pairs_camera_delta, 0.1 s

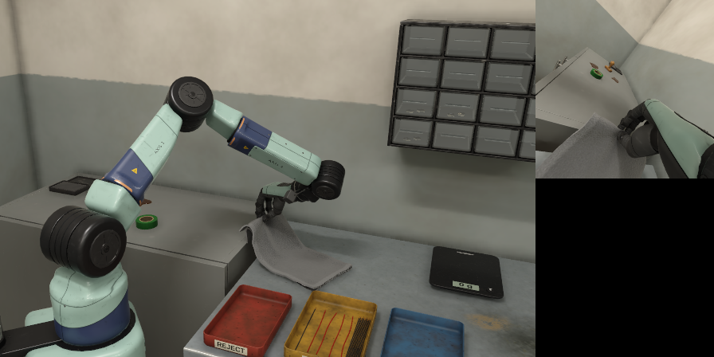R -7 106 1359, -31 79 53, -71 -56 42, 0, tips 18 45 122, 23 59 126, 5 57 126, -13 50 122, -28 52 109. Camera 624, 2 -94 -34

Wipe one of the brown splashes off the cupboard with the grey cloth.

position x=-12 y=-17 z=+45 rotation rx=-0.2 ry=+7.1 rz=+2.6 thumb thumb_x=+3 thumb_y=+33 thumb_z=-20 index index_x=-3 index_y=-25 index_z=-11 middle middle_x=+0 middle_y=-13 middle_z=-6 ring ring_x=+0 ring_y=+0 ring_z=+0 little little_x=+0 little_y=+0 little_z=+0
